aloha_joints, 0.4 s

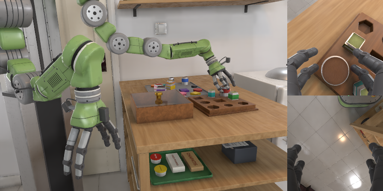R joints 11 -22 70 69 110 160 9, 451 -266 927, 0 0 -100, -1 100 0, 126, tips 18 -74 147, 18 74 147, -18 74 147, -18 -74 147. L joints 47 36 32 24 56 -88 55, 614 597 920, 57 -10 -82, -18 -98 0, 67, tips 18 42 147, 18 -41 146, -18 -42 146, -18 41 146. Torso joints 728. Base. Camera 830 -648 1226, -49 83 -27, 87 50 -4
[0.828, 0.636, 0.561, 0.418, 0.982, -1.542, 0.957, 0.53, 0.018, 0.042, 0.147, 0.018, -0.041, 0.146, -0.018, -0.042, 0.146, -0.018, 0.041, 0.146, 0.184, -0.381, 1.226, 1.197, 1.913, 2.785, 0.151, 1.00, 0.018, -0.074, 0.147, 0.018, 0.074, 0.147, -0.018, 0.074, 0.147, -0.018, -0.074, 0.147, 0.728, 0.000, 0.000, 0.000]

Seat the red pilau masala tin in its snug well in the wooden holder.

[0.828, 0.618, 0.654, 0.420, 1.008, -1.628, 1.030, 0.34, 0.018, 0.029, 0.147, 0.018, -0.029, 0.146, -0.018, -0.029, 0.146, -0.018, 0.028, 0.147, 0.183, -0.381, 1.226, 1.197, 1.913, 2.785, 0.151, 1.00, 0.018, -0.074, 0.147, 0.018, 0.074, 0.147, -0.018, 0.074, 0.147, -0.018, -0.074, 0.147, 0.728, 0.000, 0.000, 0.000]
